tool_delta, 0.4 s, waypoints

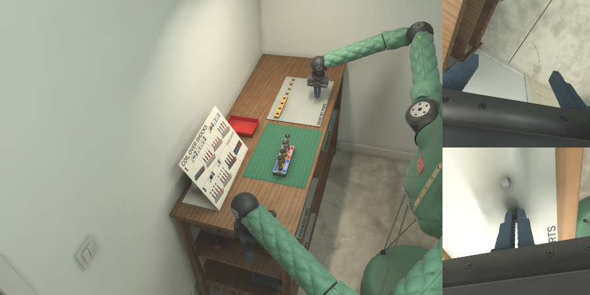R 391 1366 1862, 0 100 0, 93 0 -38, 6. L -46 1165 763, 0 100 0, -3 0 -100, 110. Base. Camera 1395, -8 67 73, 99 12 0

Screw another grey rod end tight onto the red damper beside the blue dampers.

R492500479500500501494 L500500500500500500500 B500500500
